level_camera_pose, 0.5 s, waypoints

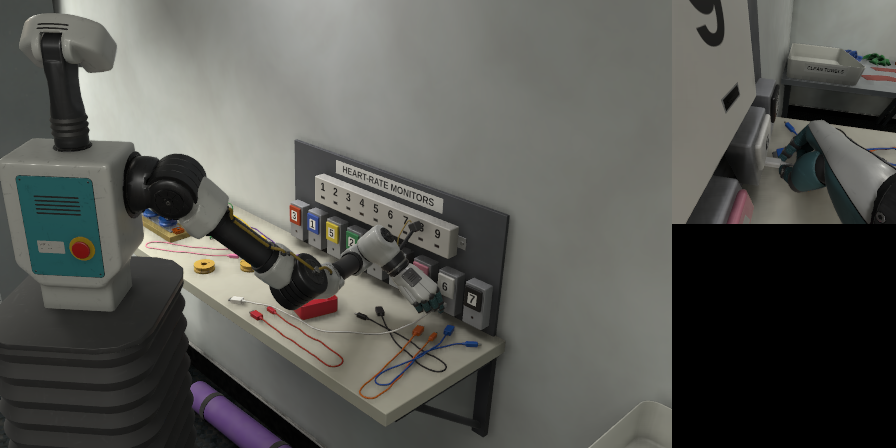R 258 917 1563, 44 86 27, 52 0 -85, 0, tips 9 43 122, 16 59 126, 6 45 63, -10 43 56, -22 42 51. Base. Camera 1829, 0 41 91, 100 -1 0
R564729641544586527552500415000t500500500i500500500m500500500r500500500l500500500 B500500500

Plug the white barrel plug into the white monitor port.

R564729640541585533562500422000t510526487i507465481 B500500501
